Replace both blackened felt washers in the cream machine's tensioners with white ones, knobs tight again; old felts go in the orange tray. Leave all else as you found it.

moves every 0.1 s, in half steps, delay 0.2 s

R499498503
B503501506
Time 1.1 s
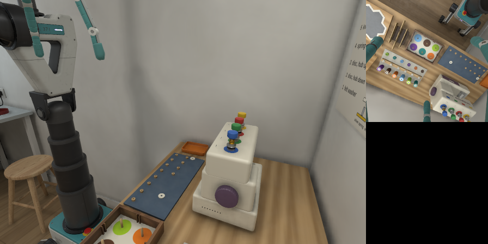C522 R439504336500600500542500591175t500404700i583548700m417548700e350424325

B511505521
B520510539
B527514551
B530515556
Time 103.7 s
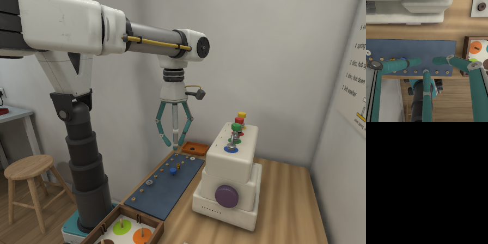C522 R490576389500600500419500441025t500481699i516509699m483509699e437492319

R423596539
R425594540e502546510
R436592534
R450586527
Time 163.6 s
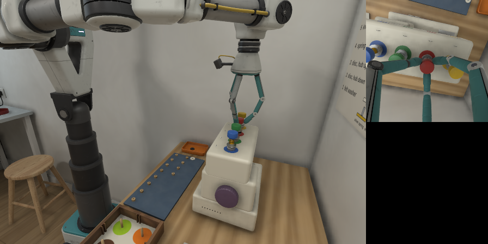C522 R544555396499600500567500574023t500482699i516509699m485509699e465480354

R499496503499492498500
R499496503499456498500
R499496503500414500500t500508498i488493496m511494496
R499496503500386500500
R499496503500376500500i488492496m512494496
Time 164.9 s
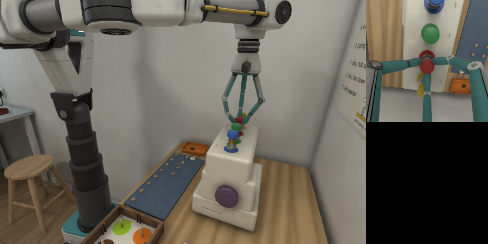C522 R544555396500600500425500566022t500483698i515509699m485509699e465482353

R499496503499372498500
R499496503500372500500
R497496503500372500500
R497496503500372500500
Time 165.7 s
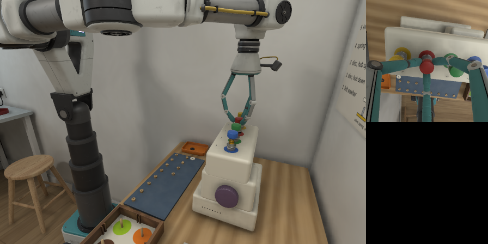C522 R544555396500600500435500424022t500483698i515509699m485508699e465482353

R497496503502372499500
R497496503500372500500
R497496503500372500500
R497496503500370500500
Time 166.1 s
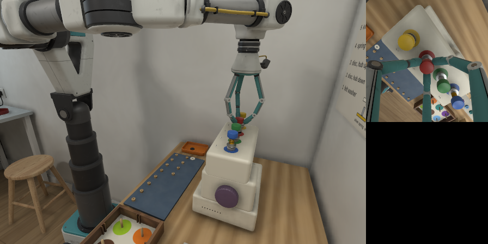C522 R544555396500600500508500400022t500483698i515509699m485508699e465483353

R499496503500372500500
R499496503500372500500
R497496503500372500500
R497496503500378500500
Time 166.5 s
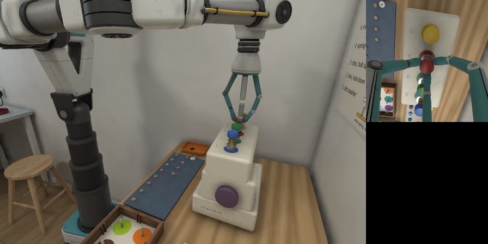C522 R544555396500600500576500435022t500483698i515508699m485509699e465483353

R499496503500414500500
hold
hold
R496496501500498500500
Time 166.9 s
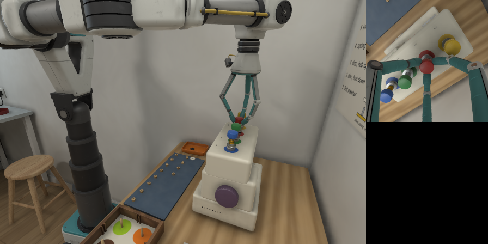C522 R544555396500600500600500496022t500483698i515508699m485509699e465484353

hold
hold
Ri485489494m515491495
hold
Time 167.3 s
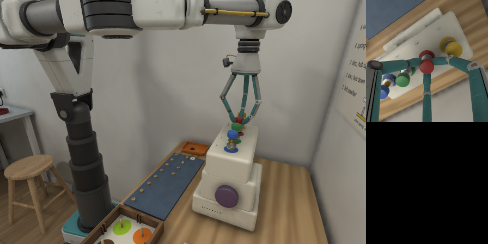C522 R544555396500600500600500507022t500483698i515508699m486509699e465484353

hold
R496494501
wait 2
Rt500506498i492494497m507495497
R496494501500508500500t500500499i499500500m500500501
R496494501500546500500t500499500i501500500m499500500
R497496503500590500500t500498500i501501500m499501500
R497496503500622500500t500498500i501501499m498500499
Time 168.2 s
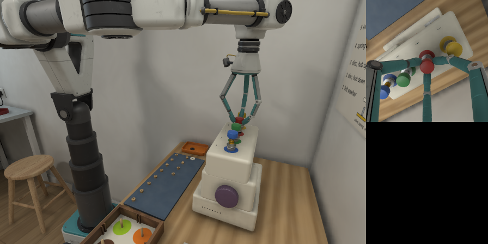C522 R544555396500600500600500503024t500482698i517509699m485510700e465484353

R497498503500632500500
R497498503500636500500
R497498503500636500500t500501500
R499498503500636500500t500500501i501501500m498501500e501492502
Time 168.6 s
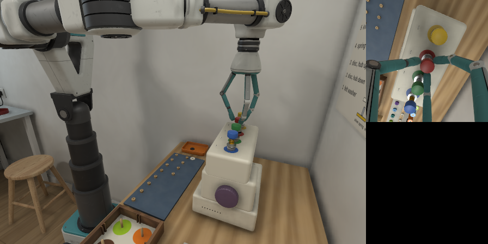C522 R544555396500600501578500437028t500479698i519510699m483510699e465484353

R499498503498636501500t500499501
R499498503498636501500
R497498503500636500500i500500501
R497498503500636500500t500499500m499500501
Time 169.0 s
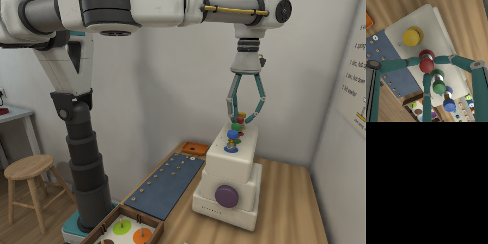C522 R544555396500600500505500400030t500479699i519511699m481511699e465482353

R498496501500636500500
R497496503500636500500t500499500
R499498503498636501500i500501500
R497498503498636501500
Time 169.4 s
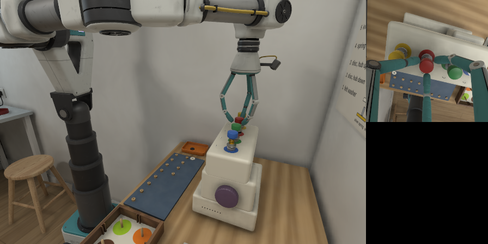C522 R544555396500600500437500422032t500478699i519511700m480511700e465482353

R499498503498636501500
R499496503499636498500
R499496503499636498500
R497498503500636500500
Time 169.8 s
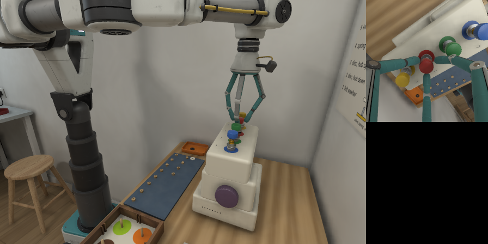C522 R544555396500600500400500505032t500478699i519512700m480511700e465482353

R497498503500636500500
R497498503500636500500
R499496503500636500500
R499496503500636500500
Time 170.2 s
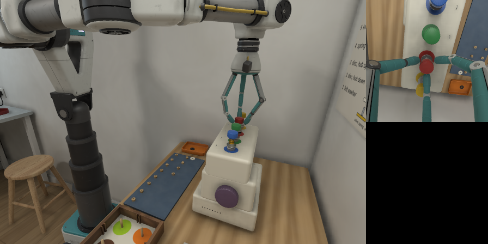C522 R544555396500600500436500577032t500478699i519512700m480511700e465482353

R499498503500636500500t500502500i497498500m503499500
R497498503500636500500t500504500i495497500m505497500
R497498503500630500500t500504500m505497500
R496498501500590500500t500504501i497498500m504498500
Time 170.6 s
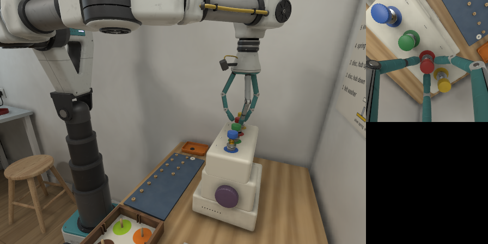C522 R544555396500600500514500599029t500479699i518511700m482511700e465481353

R498498501500538500500t500502499i496498498m504497498
R498498501500468500500t500506498i489495496m511493496
R499498503500412500500t500511495i482491493m517489493
R499496503500378500500t500512496i482490493m518489493
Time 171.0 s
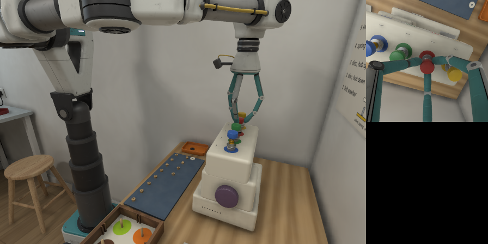C522 R544555396500600500558500582024t500482699i516508700m484510700e465481353

R499496503500366500500
R499496503500364500500
R497496503500364500500
R497496503500364500500
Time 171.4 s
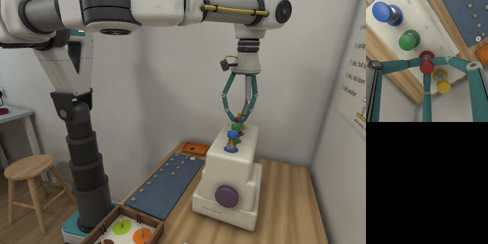C522 R544555396500600500490500600021t500483698i515508699m485509700e465482353

R497496503499364498500
R497496503499364498500
R497496503499364498500i484491494m519491493
R497496503500364500500
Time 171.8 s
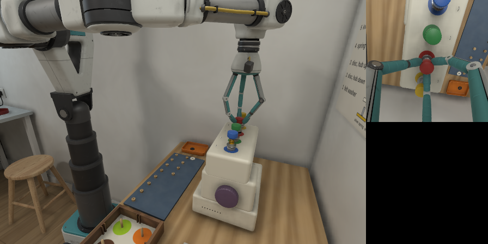C522 R544555396500600500420500560021t500483698i514507699m484509700e465482353

R497496503500364500500
R497496503500364500500
R495496504500362500500
R495496504500362500500e501492502
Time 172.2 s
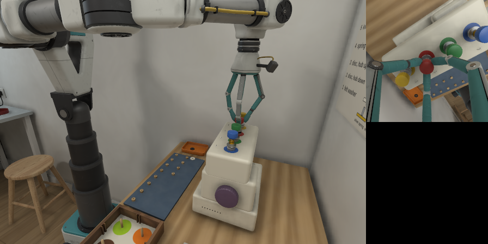C522 R544555396500600500400500491021t500483698i514507699m485509700e465483353

R495496504499364498500
R495496504499364498500
R496496501500364500500
R496496501500364500500
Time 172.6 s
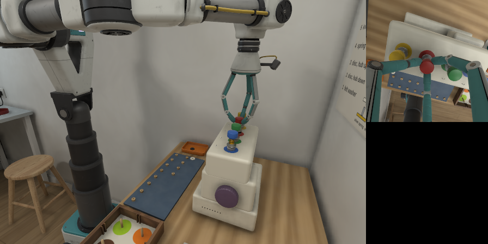C522 R544555396500600500449500414021t500483699i515507699m486509699e465482353

R496496501500364500500
R496496501500364500500
R496496501500364500500
R496496501500364500500i482493493m517491493
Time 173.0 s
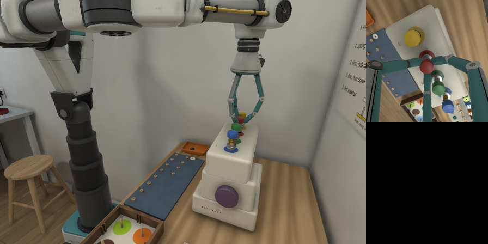C522 R544555396500600500529500404021t500483699i515506699m486509699e465482353

R496496501500364500500
R496496501500364500500
R496496501500370500500
R496496501500410500500
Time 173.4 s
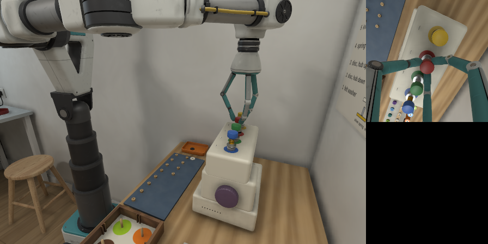C522 R544555396500600501590500457021t500483698i515507699m485509699e465483353

R498496501500454500500
R498496501
hold
hold
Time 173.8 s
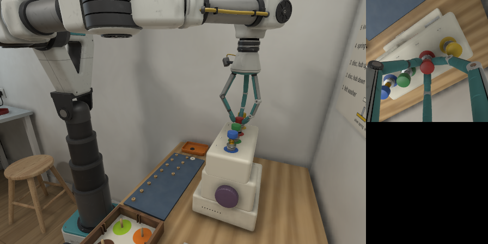C522 R544555396500600501600500506021t500483698i515508699m485509699e465483353

Rt500508497i487493495m513493495
R498496501499508498500t500503500i495498499m505498499
R498496501497546499500t500499500i500501500m499500500
R496496501498590501500t500499500i501501500m499501500
R496498501500622500500t500498500i500502500m498500500
R499498503500634500500t500498500i500502500m498501500
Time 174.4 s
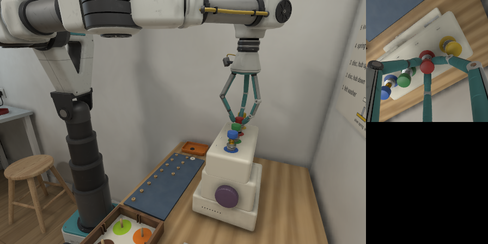C522 R544555396500600500600500499023t500482699i517507700m485510700e465483353

R499498503500636500500t500497500m497501500
R497498503500636500500t500498500i501501499
R497498503500636500500m499500500
R497498503500636500500t500501500e500494500
